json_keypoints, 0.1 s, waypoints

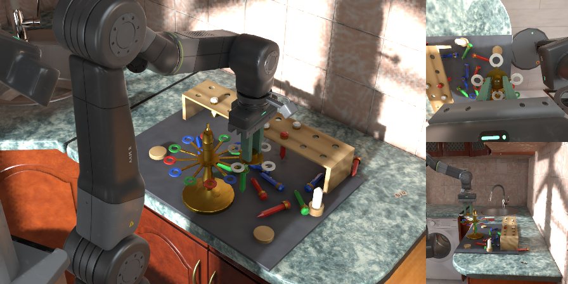R 407 -153 231, 0 -1 -100, -96 27 0, 25. Base. Camera -538 -454 996, 74 30 -60, 38 -92 0
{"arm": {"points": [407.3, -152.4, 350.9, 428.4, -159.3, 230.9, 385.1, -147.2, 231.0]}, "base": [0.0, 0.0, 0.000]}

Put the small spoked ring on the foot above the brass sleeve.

{"arm": {"points": [442.6, -73.1, 388.2, 453.1, -75.8, 268.3, 433.8, -70.5, 268.1]}, "base": [0.3, -0.3, 0.000]}
